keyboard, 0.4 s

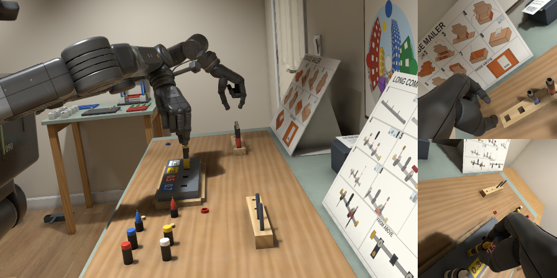R -90 251 1032, 0 100 0, 40 0 -92, 3, tips 16 34 124, 16 60 125, 7 45 63, -10 43 56, -22 42 51. L 58 231 1351, 0 100 0, -100 0 0, 13, tips 15 -27 125, 15 -67 125, 6 -43 74, -10 -40 66, -21 -39 60. Base. Camera 371, -2 24 97, 100 10 0

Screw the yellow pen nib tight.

R> a1 q5 thumb -1 -5 1 index 1 4 1 middle 0 0 -1 ring 0 0 -1 little -1 1 -1 L> x1
